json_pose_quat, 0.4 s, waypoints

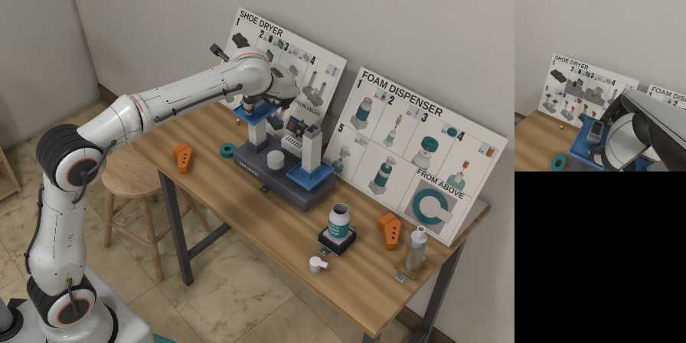R 720 42 1011, 0 37 -93, 100 -1 -1, 24, tips 21 35 176, 22 97 178, 9 63 89, -15 60 80, -31 60 72. Base. Camera -96 -792 1966, 48 50 -72, 70 -72 -3
{"arm": {"position": [0.720, 0.042, 1.011], "rotation": [0.134, -0.698, -0.691, -0.129], "gripper": 0.024, "thumb": [0.021, 0.035, 0.176], "index": [0.022, 0.097, 0.178], "middle": [0.009, 0.063, 0.089], "ring": [-0.015, 0.060, 0.080], "little": [-0.031, 0.060, 0.072]}, "base": [0.000, 0.000, 0.000]}

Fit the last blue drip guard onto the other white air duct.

{"arm": {"position": [0.719, 0.041, 0.952], "rotation": [0.131, -0.694, -0.695, -0.135], "gripper": 0.008, "thumb": [0.024, 0.067, 0.167], "index": [0.026, 0.064, 0.167], "middle": [0.009, 0.063, 0.090], "ring": [-0.015, 0.061, 0.080], "little": [-0.031, 0.059, 0.073]}, "base": [0.000, 0.001, 0.000]}
